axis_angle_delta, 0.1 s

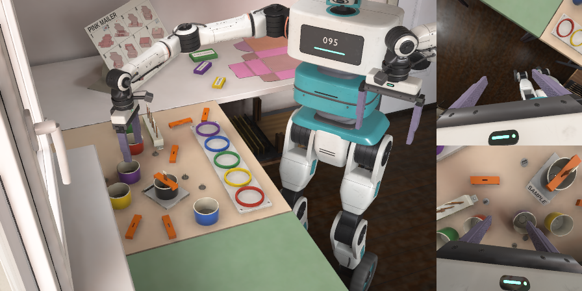R 557 -494 83, -2 5 -100, 93 37 0, 99. L 358 257 298, 0 0 -100, 0 -100 0, 128. Base. Camera 1559 535 1079, -67 -46 -58, -55 84 -3

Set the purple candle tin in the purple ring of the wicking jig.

right position: 0.3 1.3 0.1; rotation: 0.14 0.02 -0.99 15.7
left position: 0.0 0.0 0.0
base: 0.0 0.0 0.0
